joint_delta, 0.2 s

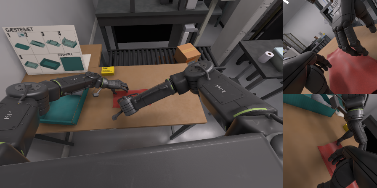R joints 66 11 -115 100 25 -64 91, 394 62 832, -9 -4 -100, 91 39 -10, 57, tips 13 5 105, 18 74 105, 3 74 105, -11 74 102, -23 75 92. L joints 64 26 -110 54 -14 47 65, 514 70 827, -1 -34 -94, 3 94 -34, 66, tips 10 6 102, 17 -73 106, 3 -73 105, -11 -72 102, -23 -74 92. Torso joints 818. Base. Head -7 60. Camera 119 -7 1471, 49 -6 -87, -12 -99 0

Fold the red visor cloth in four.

R546542467537502591427499t500500500i499500499m501499500r500500500l500501500 L524501483530488478527507t502505499i500500500m500499500r500498500l500498499 T499 B500500500
